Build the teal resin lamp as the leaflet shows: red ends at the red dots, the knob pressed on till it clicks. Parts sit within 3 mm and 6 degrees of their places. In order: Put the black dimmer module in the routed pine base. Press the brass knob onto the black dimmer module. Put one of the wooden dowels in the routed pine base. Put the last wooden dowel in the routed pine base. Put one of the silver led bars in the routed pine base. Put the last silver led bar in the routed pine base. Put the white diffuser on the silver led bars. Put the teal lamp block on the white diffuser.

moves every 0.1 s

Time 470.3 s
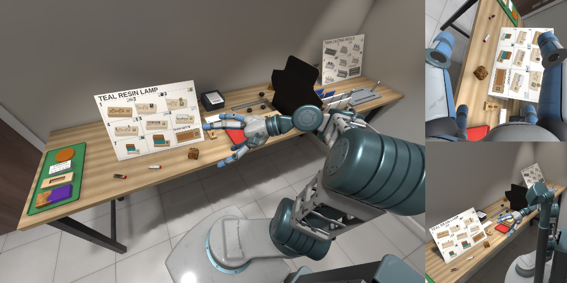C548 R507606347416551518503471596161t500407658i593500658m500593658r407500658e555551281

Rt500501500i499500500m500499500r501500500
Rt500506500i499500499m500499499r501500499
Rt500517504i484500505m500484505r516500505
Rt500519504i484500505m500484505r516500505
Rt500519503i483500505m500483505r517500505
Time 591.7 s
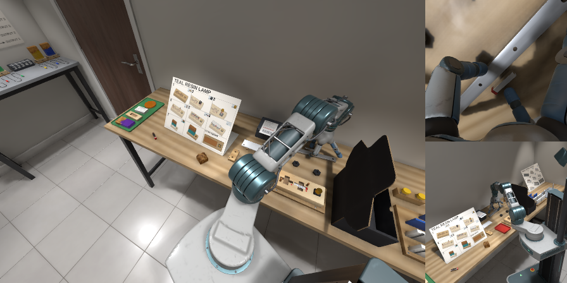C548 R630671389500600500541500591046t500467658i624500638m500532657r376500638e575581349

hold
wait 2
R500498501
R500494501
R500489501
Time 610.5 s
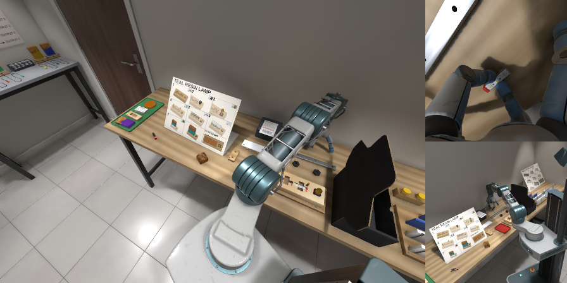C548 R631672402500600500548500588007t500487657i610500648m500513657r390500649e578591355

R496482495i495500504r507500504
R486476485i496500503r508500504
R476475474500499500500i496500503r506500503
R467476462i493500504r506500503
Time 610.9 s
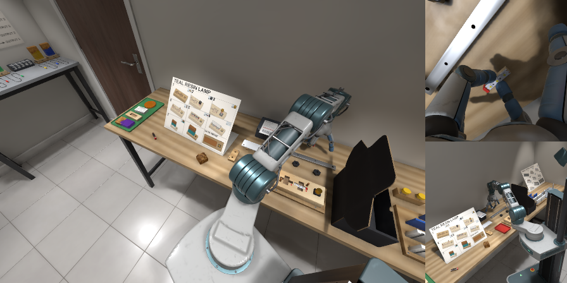C548 R626663395500600500547499588007t500487657i605500652m500513657r399500654e572579351

R462480455
R459484452i494500503
R458488452
R458491451
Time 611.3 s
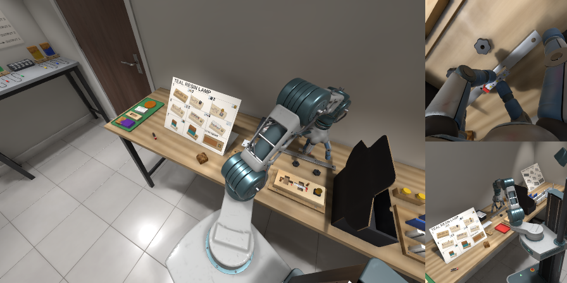C548 R609656375501600501547499588007t500487657i599500655m500513657r402500656e554562338

R458494451
R457497451
R458500452
R462505456
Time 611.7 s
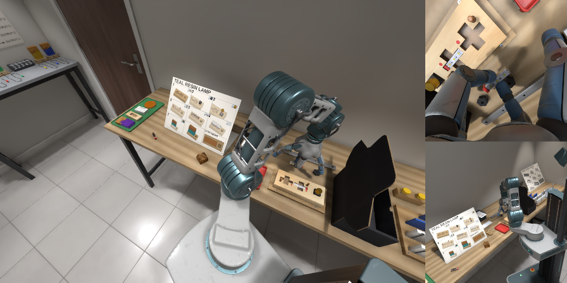C548 R592655354501600501547499588007t500487657i598500655m500513657r402500656e535553326

R469509463
R479513475
R488514486
R495509494
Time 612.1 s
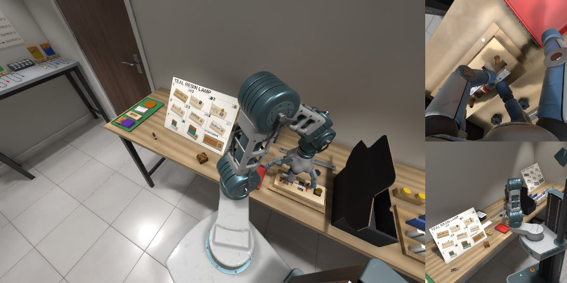C548 R582660343500600501547499588007t500487657i598500655m500513657r402500656e527551322

hold
hold
hold
R500501500501500500500
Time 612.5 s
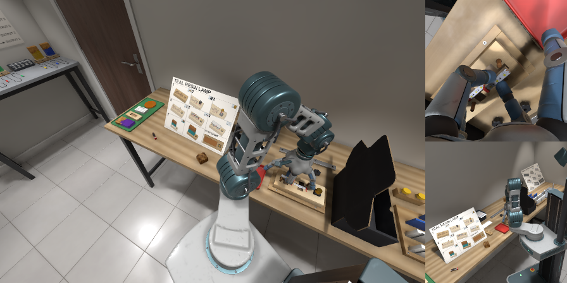C548 R581661342500600500547500588007t500487657i598500655m500513657r402500656e527552322

R500502499
R500503499502500499500
R500504499503500499500
R500504500
